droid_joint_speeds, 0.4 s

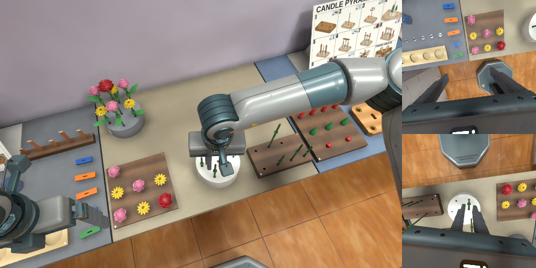R joints 108 18 -99 107 -76 82 -78, 530 -7 156, 2 -1 -100, 26 97 0, 22. L joints -19 129 27 124 123 -73 45, 443 354 244, 0 0 -100, 0 -100 0, 128. Torso joints 595. Base. Camera 298 90 793, 47 -12 -88, -29 -96 -2

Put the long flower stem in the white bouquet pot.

[0.08, 0.33, 0.07, 0.00, 0.10, 0.17, -0.34, 0.83, 0.00, 0.01, 0.00, 0.00, 0.00, 0.00, 0.00, 0.00, 0.000, 0.000, 0.000, 0.000]
